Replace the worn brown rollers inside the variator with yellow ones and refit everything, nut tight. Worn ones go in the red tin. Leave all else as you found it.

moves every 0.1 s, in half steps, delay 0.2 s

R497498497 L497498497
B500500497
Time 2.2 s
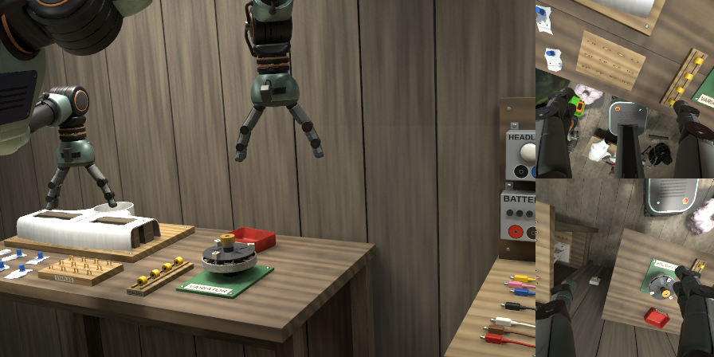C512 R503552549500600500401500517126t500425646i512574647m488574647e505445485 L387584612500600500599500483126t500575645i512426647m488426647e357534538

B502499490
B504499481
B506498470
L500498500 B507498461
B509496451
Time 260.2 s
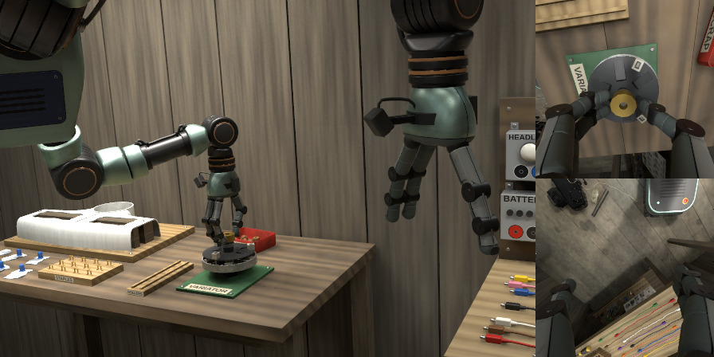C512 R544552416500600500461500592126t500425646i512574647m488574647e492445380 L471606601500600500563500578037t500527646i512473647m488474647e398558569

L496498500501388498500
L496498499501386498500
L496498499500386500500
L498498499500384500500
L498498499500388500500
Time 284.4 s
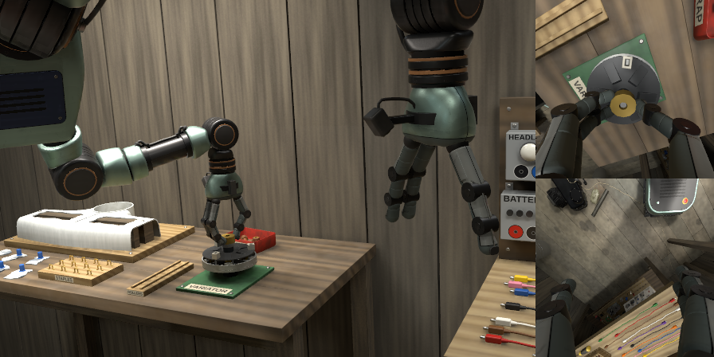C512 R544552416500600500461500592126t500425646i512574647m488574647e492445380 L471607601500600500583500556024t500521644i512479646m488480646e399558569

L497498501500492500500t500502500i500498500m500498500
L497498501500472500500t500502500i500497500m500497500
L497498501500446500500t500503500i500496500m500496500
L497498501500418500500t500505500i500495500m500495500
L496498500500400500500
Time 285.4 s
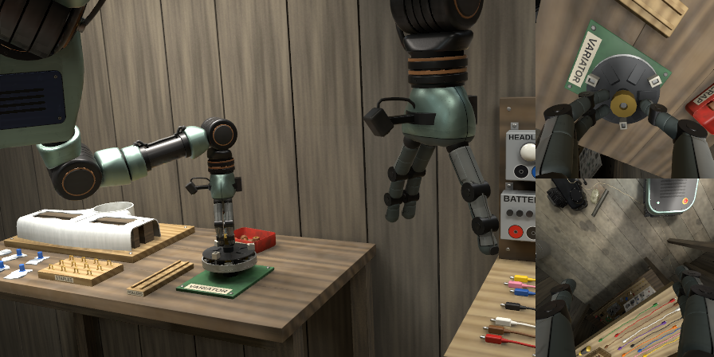C512 R544552416500600500461500592126t500425646i512574647m488574647e492445380 L471607601500600500502500600040t500529645i512472647m488472647e398558569

L498498499500390500500
L496498499500386500500
L496498499500388500500
L496500499501386498500
L498498499501386498500
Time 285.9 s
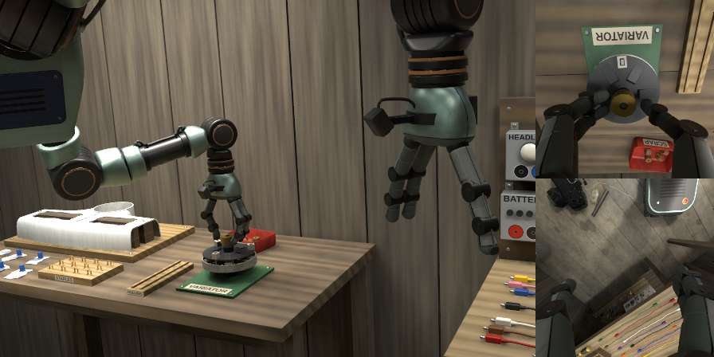C512 R544552416500600500461500592126t500425646i512574647m488574647e492445380 L470607601500600500416500555041t500530645i512472647m488472647e398558569

L499498497498388499500
L501498498498386499500
L498498499500386500500
L498498499500388500500
L498498499500386500500
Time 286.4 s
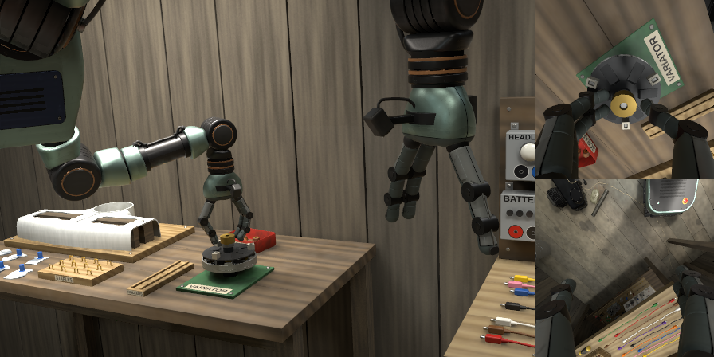C512 R544552416500600500461500592126t500425646i512574647m488574647e492445380 L470607600500600500414500449041t500530645i512472647m488472647e398558568

L498500499500390500500
L498498499500406500500
L500498500501426498500
L500498500501458498500
hold
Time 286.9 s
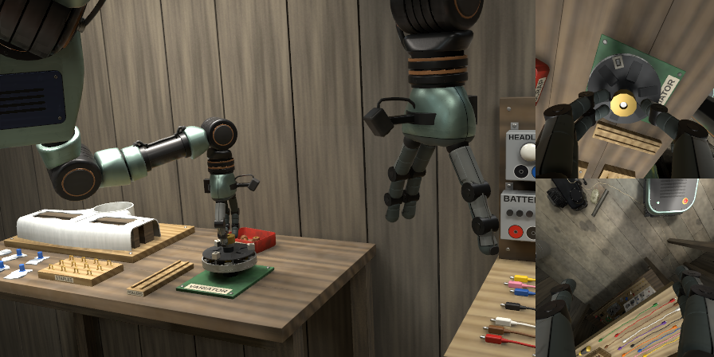C512 R544552416500600500461500592126t500425646i512574647m488574647e492445380 L470607600500600500490500401041t500530645i512472647m488472647e398558568

L496498499500498500500
hold
Lt500497500i500504500m500504500
Lt500496500i500505500m500505500
Lt500496500i500505500m500505500
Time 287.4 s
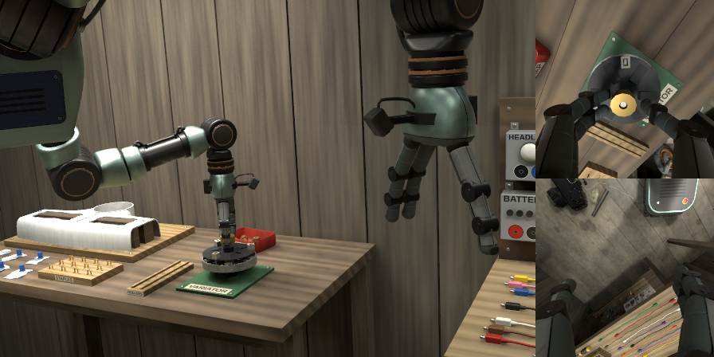C512 R544552416500600500461500592126t500425646i512574647m488574647e492445380 L470607600500600500502500400041t500530645i512472647m488472647e398558568

Lt500496500i500505500m500505500
Lt500496500i500505500m500505500
Lt500496500i500501500m500505500
Lt500496501i500499500m500500499
Lt500495499i500505499m500505499
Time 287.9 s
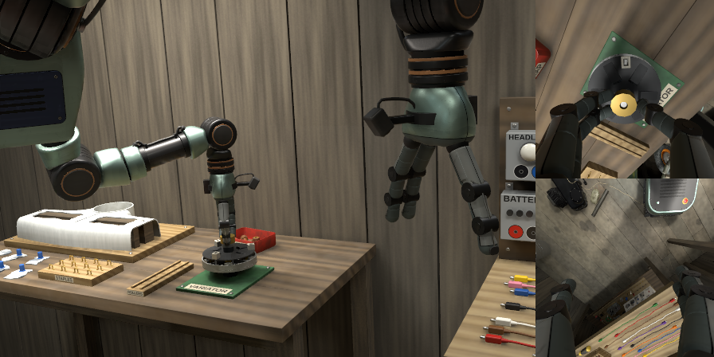C512 R544552416500600500461500592126t500425646i512574647m488574647e492445380 L470607600500600500502500400028t500523645i512478647m488479647e398558568

Lt500486494i500514495m500513495
Lt500478490i500521493m500520493
L498500499500504500500
L498498499500528500500t500478490m500520493
L498498499500556500500t500477490i500519493
L498498499500582500500i500520493
L498498499500602500500t500476489m500520492
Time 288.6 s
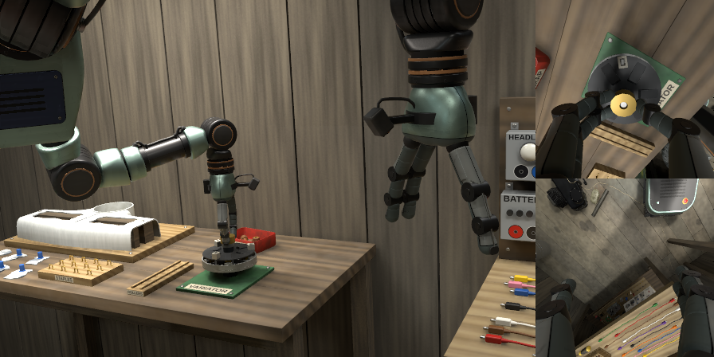C512 R544552416500600500461500592126t500425646i512574647m488574647e492445380 L470607600500600500489500401024t500521645i512480646m488480646e398558568

L498498499500610500500i500521492m500521492
L498498499500614500500t500475489m500522492
L498498499500612500500
L498498499500614500500
L498498499500614500500
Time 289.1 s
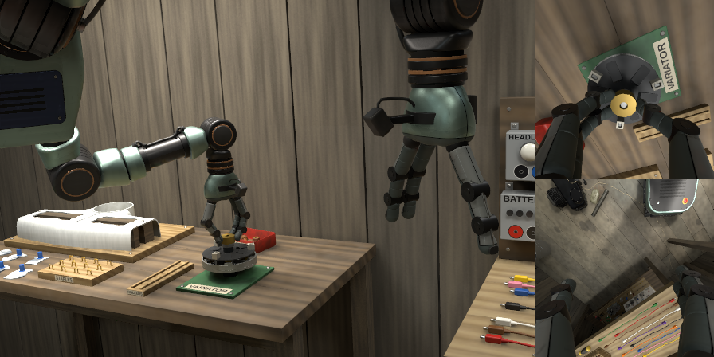C512 R544552416500600500461500592126t500425646i512574647m488574647e492445380 L470607600500600500414501449024t500521645i512480646m488481646e397558568

L498498499500614500500
L498498499499614502500
L498498499499612502500
L498498499500612500500
L498498499500612500500
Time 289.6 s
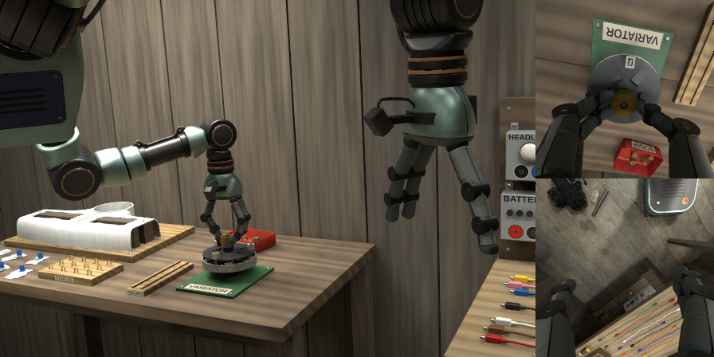C512 R544552416500600500461500592126t500425646i512574647m488574647e492445380 L470607601500600500412500547024t500521645i512480646m488481646e397558569

L498498499502614501500
L498498499502610501500
L498498499500594500500
L497498501500576500500
L496498500500546500500
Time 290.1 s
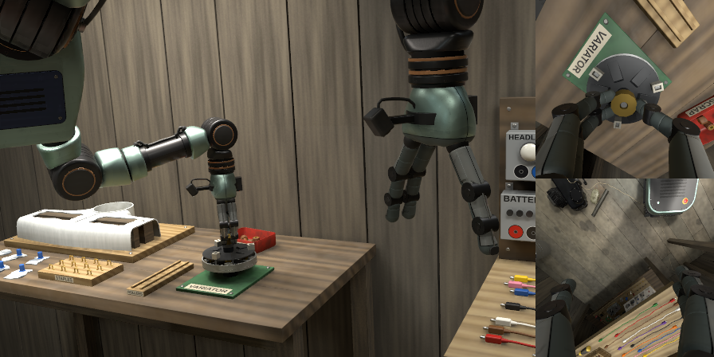C512 R544552416500600500461500592126t500425646i512574647m488574647e492445380 L471607601500600500490500600024t500521645i512480646m488481646e398558568

hold
Lt500474488i500522492m500519492
hold
Lt500480491i500517494m500514494
L494498500500504500500t500493498i500506499m500505499
Lt500501500i500499500m500499500
L496498500502506501500t500502500i500498500m500498500
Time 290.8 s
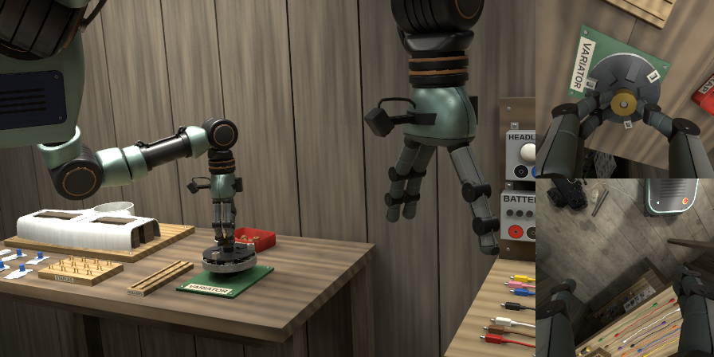C512 R544552416500600500461500592126t500425646i512574647m488574647e492445380 L471607601500600500516500599024t500521645i512479646m488482646e398558569

Lt500503500i500497500m500497500
L497496501500502500500t500503500i500496500m500497500
L497490501t500512500i500489500m500485500
L497480501500498500500t500517500i500483500m500476499
L497472501t500514500m500483499
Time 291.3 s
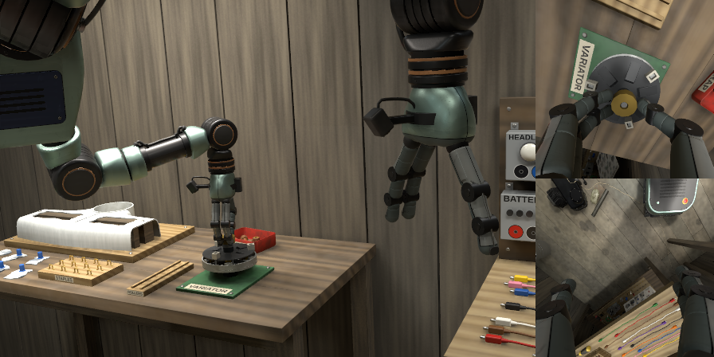C512 R544552416500600500461500592126t500425646i512574647m488574647e492445380 L471607601500600500519500598032t500525645i512476647m488478647e398558569

L496466505500498500500m500492499
L494460510500498500500m500499500
L491458529
L485456548
L477458568
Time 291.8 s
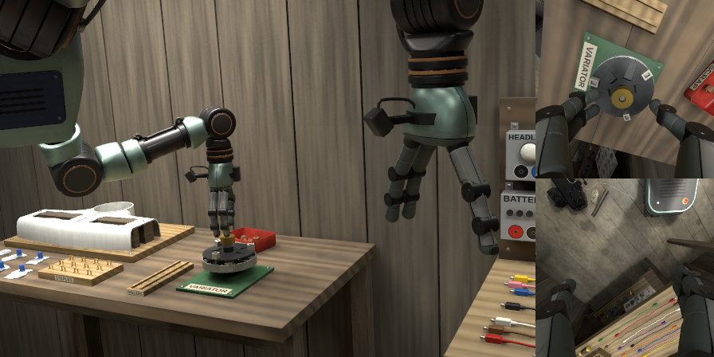C512 R544552416500600500461500592126t500425646i512574647m488574647e492445380 L470600602500600500518500598066t500542645i512460647m488459646e398556572

L472458583
L473462584
L477468570
L483476549
L488484530
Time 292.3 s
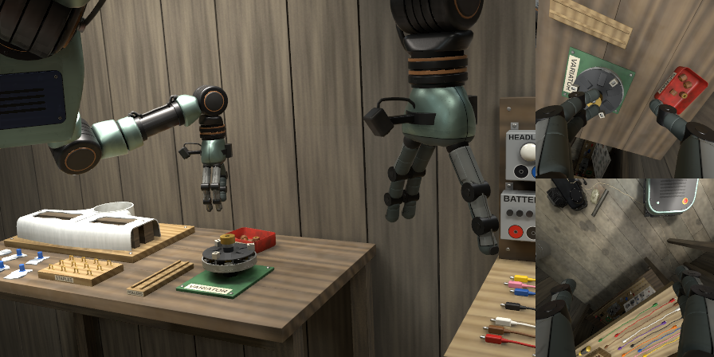C512 R544552416500600500461500592126t500425646i512574647m488574647e492445380 L465589620500600500518500598066t500542645i512459647m488459646e394546586

L495490513
L496494505
hold
hold
hold
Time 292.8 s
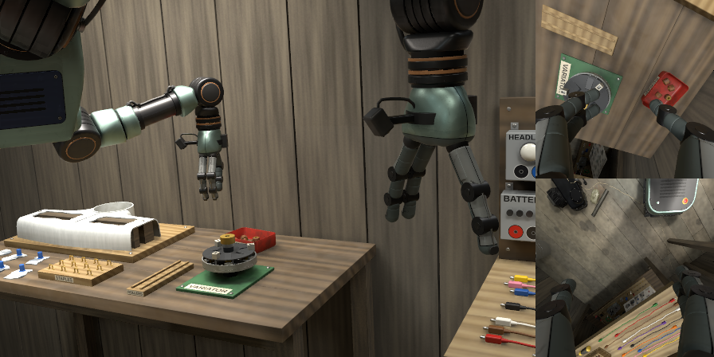C512 R544552416500600500461500592126t500425646i512574647m488574647e492445380 L463585627500600500518500598066t500542645i512459647m488459646e393542591

hold
hold
hold
hold
hold
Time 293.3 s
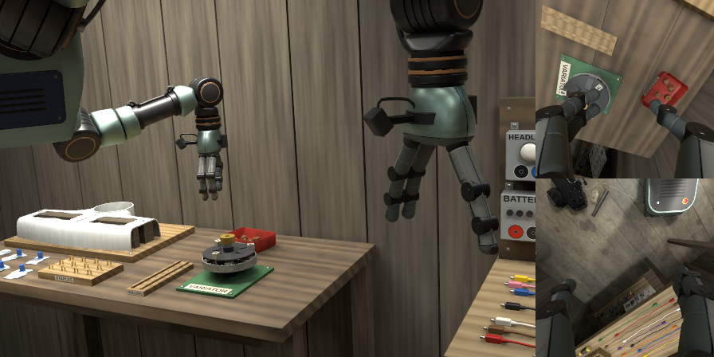C512 R544552416500600500461500592126t500425646i512574647m488574647e492445380 L463586627500600500518500598066t500542645i512459647m488459646e393542591

hold
hold
hold
hold
hold
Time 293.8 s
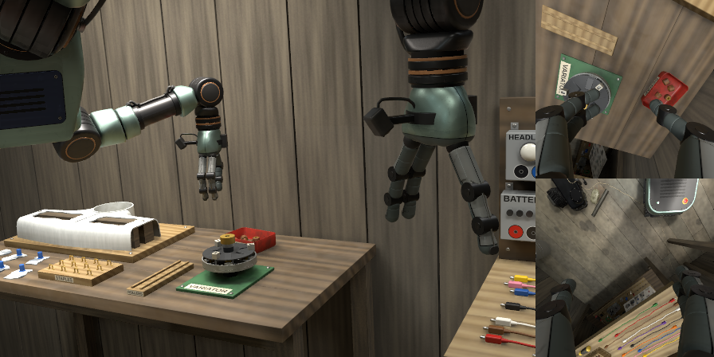C512 R544552416500600500461500592126t500425646i512574647m488574647e492445380 L463586627500600500518500598066t500542645i512459647m488459646e393542591

done
